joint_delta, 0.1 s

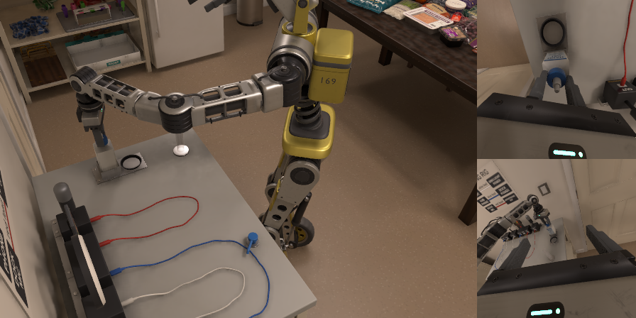R joints 69 65 -31 142 -100 58 44, 375 -103 405, 65 70 -30, 69 -71 -16, 110. L joints 86 35 -79 53 -97 94 -144, 585 315 142, 0 0 -100, -33 94 0, 35. Torso joints 474. Base. Camera -39 1227 1016, 15 -71 -68, -98 -21 0

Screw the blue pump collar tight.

L501499500498500501494526 B500500500
